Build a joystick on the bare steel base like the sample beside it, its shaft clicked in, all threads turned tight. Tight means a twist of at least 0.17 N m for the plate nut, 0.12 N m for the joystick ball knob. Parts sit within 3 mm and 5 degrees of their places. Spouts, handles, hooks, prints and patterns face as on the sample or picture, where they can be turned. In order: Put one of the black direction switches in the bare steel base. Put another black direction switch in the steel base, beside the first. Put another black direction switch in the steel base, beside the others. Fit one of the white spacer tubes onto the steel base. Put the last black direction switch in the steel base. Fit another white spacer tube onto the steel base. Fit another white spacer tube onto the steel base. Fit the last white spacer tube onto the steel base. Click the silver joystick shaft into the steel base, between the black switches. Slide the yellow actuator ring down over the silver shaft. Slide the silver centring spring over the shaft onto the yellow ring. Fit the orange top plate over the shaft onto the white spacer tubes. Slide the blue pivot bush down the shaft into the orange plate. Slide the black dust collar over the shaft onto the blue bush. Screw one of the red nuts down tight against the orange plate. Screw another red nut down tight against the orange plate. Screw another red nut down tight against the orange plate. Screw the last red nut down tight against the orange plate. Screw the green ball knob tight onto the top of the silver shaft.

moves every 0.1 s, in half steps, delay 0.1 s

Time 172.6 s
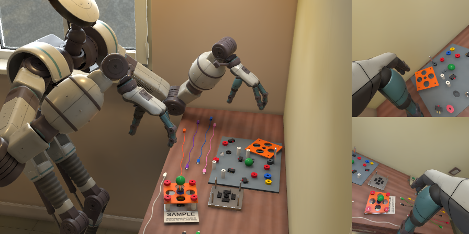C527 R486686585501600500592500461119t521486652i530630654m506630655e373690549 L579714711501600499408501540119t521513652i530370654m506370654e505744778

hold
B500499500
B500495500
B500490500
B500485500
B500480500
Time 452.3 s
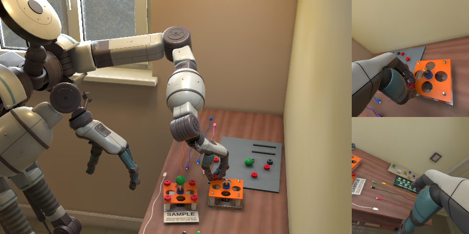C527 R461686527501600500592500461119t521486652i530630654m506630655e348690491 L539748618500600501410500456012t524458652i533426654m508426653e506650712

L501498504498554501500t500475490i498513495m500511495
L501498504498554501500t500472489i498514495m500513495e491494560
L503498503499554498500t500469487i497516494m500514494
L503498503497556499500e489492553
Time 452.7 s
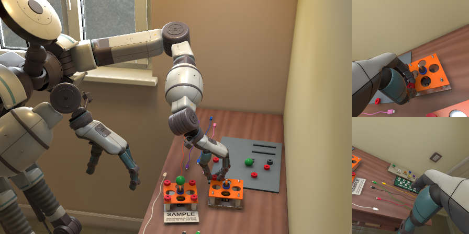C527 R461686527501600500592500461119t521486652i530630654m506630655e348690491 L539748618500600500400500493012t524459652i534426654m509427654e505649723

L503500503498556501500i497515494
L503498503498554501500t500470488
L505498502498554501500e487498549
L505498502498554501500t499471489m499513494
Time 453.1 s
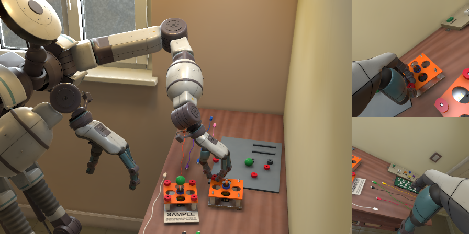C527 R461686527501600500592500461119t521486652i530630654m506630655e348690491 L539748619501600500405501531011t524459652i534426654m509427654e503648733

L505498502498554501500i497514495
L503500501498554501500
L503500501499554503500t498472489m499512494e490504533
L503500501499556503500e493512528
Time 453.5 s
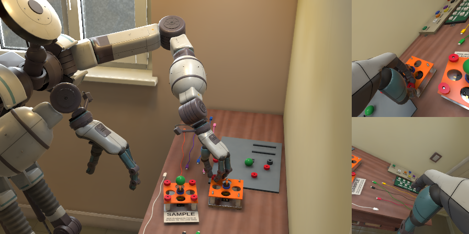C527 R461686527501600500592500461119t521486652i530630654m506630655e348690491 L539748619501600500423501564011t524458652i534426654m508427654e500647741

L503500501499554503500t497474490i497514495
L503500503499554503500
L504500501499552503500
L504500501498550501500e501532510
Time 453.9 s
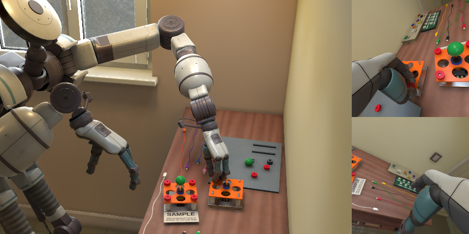C527 R461686527501600500592499461119t521486652i530630654m506630655e348690491 L539748619500600499453500588011t525458652i534425654m508427653e499648745

L504500501498544501500
L503500501499534503500t495474489m501510495
L500500500500496500500
Lt493474489i497516494
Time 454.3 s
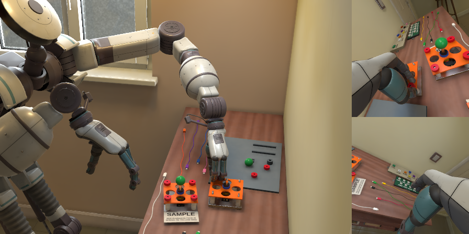C527 R461686527501600500592500461119t521486652i530630654m506630655e348690491 L539748619499600498477501597011t526458652i534425655m508428653e500654747

hold
hold
hold
L501498502500512500500
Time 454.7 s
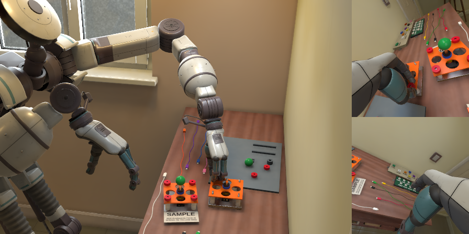C527 R461686527501600500592500461119t521486652i530630654m506630655e348690491 L539748619500600499469501595011t525458652i534425654m509427653e499652746

L501498502501520502500t494473489
L501498502501526502500
L500498500500524500500
L500498500500520500500t493473489i497517494m499512495
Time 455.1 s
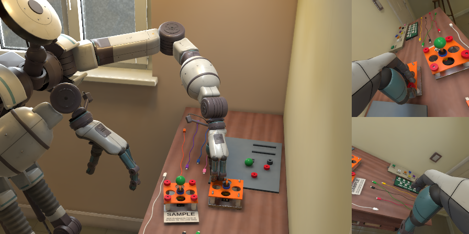C527 R461686527501600500592500461119t521486652i530630654m506630655e348690491 L539747619499600499481501598011t525458652i534425655m509427653e500655747

L500498500500514500500
L500498500500510500500
L501498502500508500500
L500498500500510500500t492473489
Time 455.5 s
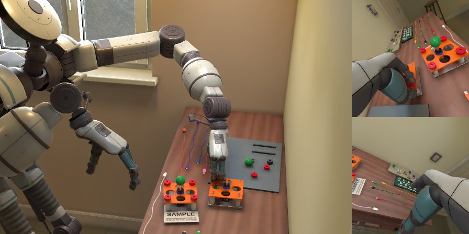C527 R461686527501600500592500461119t521486652i530630654m506630655e348690491 L540747619500600498490501599011t525458652i533424655m508428653e500659747

L500500500500498500500
hold
hold
Lt491473489
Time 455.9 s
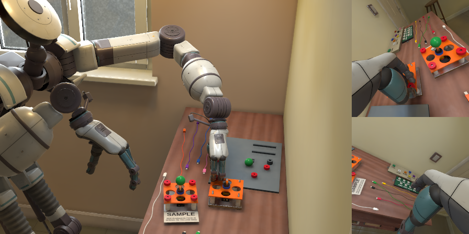C527 R461686527501600500592500461119t521486652i530630654m506630655e348690491 L540747620500600498488502599011t524458652i533425655m508428654e500659747

hold
L500500500500506500500
L500498500500514500500
L500500500500500500500t492474489i498516494m501510495
hold
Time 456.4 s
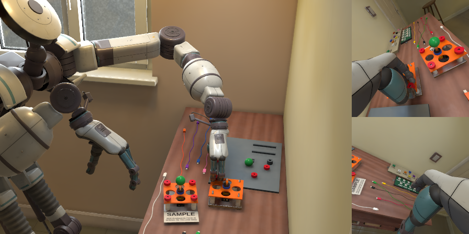C527 R461686527501600500592500461119t521486652i530630654m506630655e348690491 L540747619499600498493502600012t522458652i533425655m508428654e500660747

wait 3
Lt496477491i497514495m500510495
Lt497489497i499506498m500504498
Lt499500500i500499500m500500501
Lt500501500m500499500
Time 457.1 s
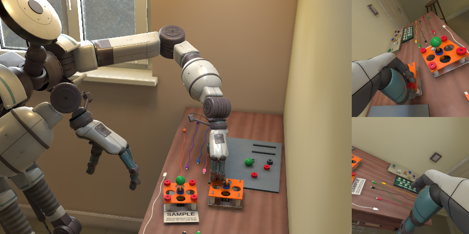C527 R461686527501600500592500461119t521486652i530630654m506630655e348690491 L540747619500600498488502599013t522459652i534425655m509427654e500659747

hold
Lt499500500i499500500m500499500
Lt499501500i500499500m500498500
Lt499505500i500495500m500492500
Lt499507500i500494499m501491500
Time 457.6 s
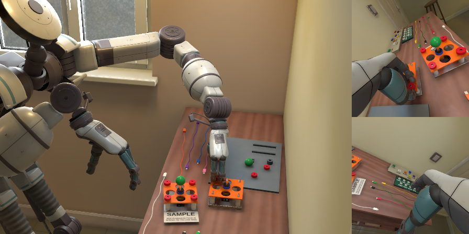C527 R461686527501600500592500461119t521486652i530630654m506630655e348690491 L540747620500600498489502599018t521462653i534422655m508425654e500659747

Lt500505500m501491500
Lt500502500i499498500m500497500
L500494500m500501500
L500484500
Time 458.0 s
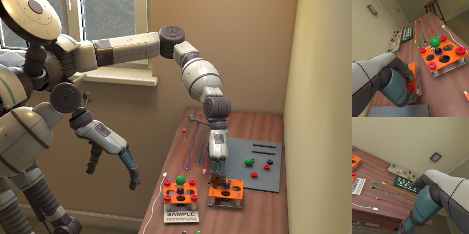C527 R461686527501600500592500461119t521486652i530630654m506630655e348690491 L539747619500600498489502599030t521467653i534417654m509416654e500659747

L501474504500496500500i500501500
L502466512500492500500
L504470528500482500500e486466526
L506478547500470500500t500502500i500498500m500498500
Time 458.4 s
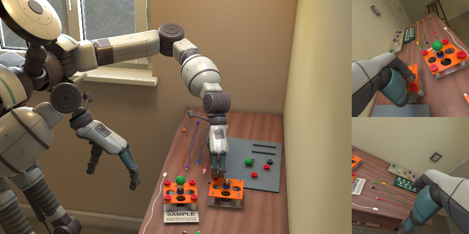C527 R461686527501600500592500461119t521486652i530630654m506630655e348690491 L540742621500600498485502599029t521467653i533418654m509418654e499657749

L506490566501458502500i500497500m500497500
L508498582503448501500
L510500594500438500500e459492576
Re502502499 L510502602500432500500e455516584
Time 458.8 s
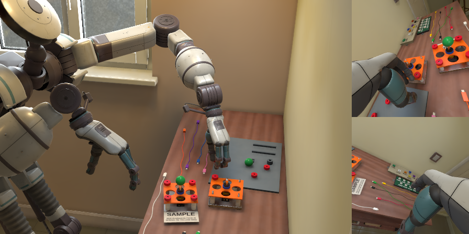C527 R461686527501600500592500461119t521486652i530630654m506630655e348689491 L541740635499600499456501590033t521469653i534415654m509415654e494650759

L510508607500430500500
L510514602503432501500
L512510589502438499500
L508516578502446499500
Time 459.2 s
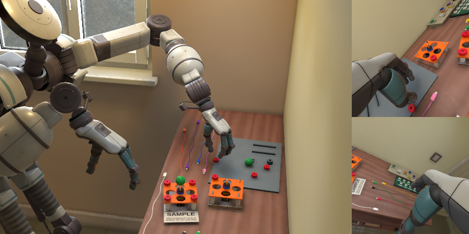C527 R461685527501600500592499461119t521486652i530630654m506630655e348690491 L544741655499600499420500560034t521469653i533415655m509415654e485654775

L506524559502458499500e485512522
L504532541503472501500
L503532520503486501500
L501526508
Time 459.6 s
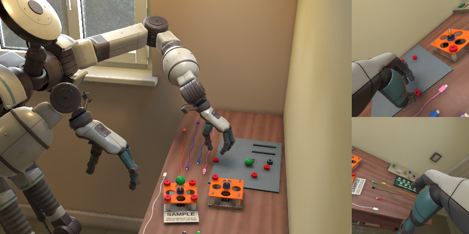C527 R461686527501600500592500461119t521486652i530630654m506630655e348690491 L545746666500600499407500537034t521469653i533415655m509415654e481657781

L501516502
L500506500502500499500
hold
hold
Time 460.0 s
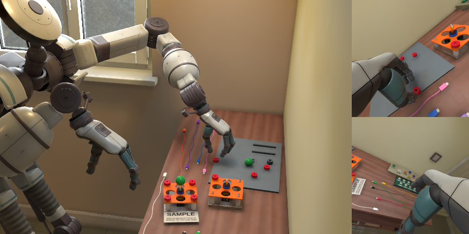C527 R461686527501600500592500461119t521486652i530630654m506630655e348690491 L545749667500600500407500536034t521469653i533415655m509415654e481659780

hold
L500510500
L498518501
L498526501
L500528500500498500500
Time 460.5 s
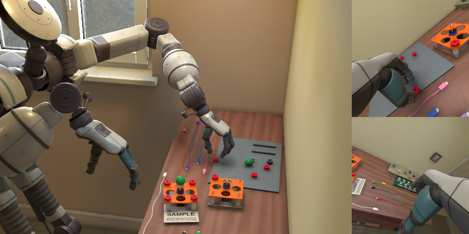C527 R461686527501600500592500461119t521486652i530630654m506630655e348690491 L545751667500600500407500536034t521469653i533415655m509415654e482659780

L500528500
L500526500
L500520500e504500494
L500512500
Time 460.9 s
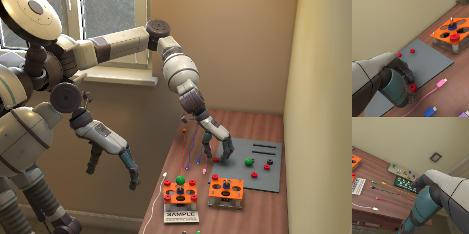C527 R461686527501600500592500461119t521486652i530630654m506630655e348690491 L545756667499600500406500535034t521469653i533415655m509415654e483662779

hold
L498504501
hold
Lt501497500i500503500m500503500
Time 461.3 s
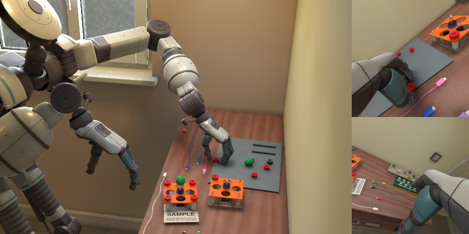C527 R461686527501600500592500461119t521486652i530630654m506630655e348690491 L545758667500600500406500535034t521469653i533415654m509415654e483661778

Lt501496500i500505500m500504500
hold
Lt500497500i500505500m500504500
Lt500497500i500505500m500504500
Li500505500m500504500
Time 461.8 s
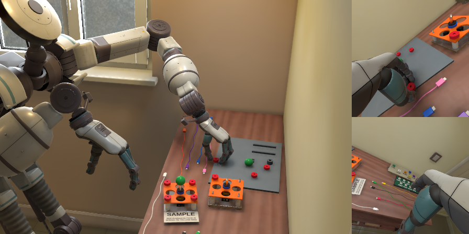C527 R461686527501600500592500461119t521486652i530630654m506630655e348690491 L545758667500600500406500535025t522465653i534419655m509419654e483661778

Lt500497500i500505500m500504500
Lt500497500i500505500m500504500
Li500506500m500504501
Lt500502500i500500499m500504500
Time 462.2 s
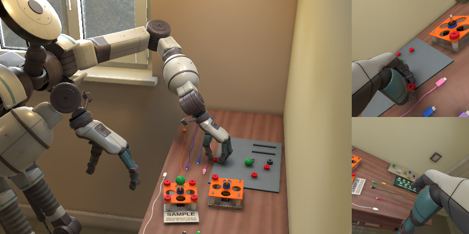C527 R461686527501600500592500461119t521486652i530630654m506630655e348690491 L545758667500600500406500535018t522462653i534424655m509424654e483661778

Lm500505500
Lt500497499i499504499m500501499
Lt501491498i499506499m500501499
hold
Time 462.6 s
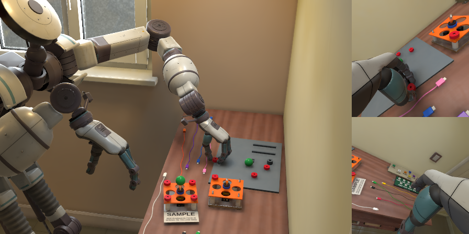C527 R461686527501600500592500461119t521486652i530630654m506630655e348690491 L545758667500600500406500535017t521464653i534425654m509428655e483661778

Lt501491498m500502499
Li499506499
Lt501491499
Lt501491498
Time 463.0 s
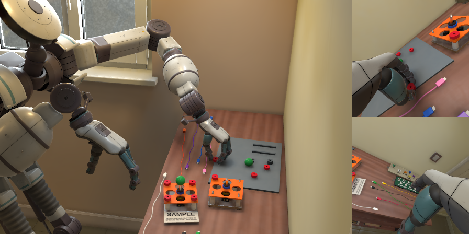C527 R461686527501600500592500461119t521486652i530630654m506630655e348690491 L545758667500600500406500535015t521462653i534426655m509427654e483661778

Lt501490498i499507498m499503499
L500500500t502488497m499504498
L502492499i499508497
L502482499
